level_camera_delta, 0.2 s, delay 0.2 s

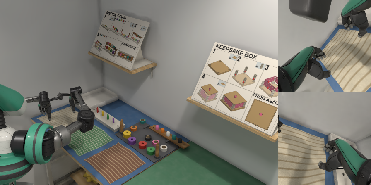R -451 1112 1831, -2 100 1, -34 -2 94, 47, tips 15 18 124, 21 78 125, 4 81 125, -12 81 122, -27 83 109. L -588 1099 1719, 0 100 0, 34 0 -94, 52, tips 15 -14 125, 21 -80 126, 4 -81 125, -12 -81 122, -27 -83 109. Base. Camera 1165, 0 47 88, 100 -1 0

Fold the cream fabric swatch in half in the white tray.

R499508499500500500505t499496500i500502500m500500500r500500500 L501516499500500500501t500500500m500501500r500500500 B500500500
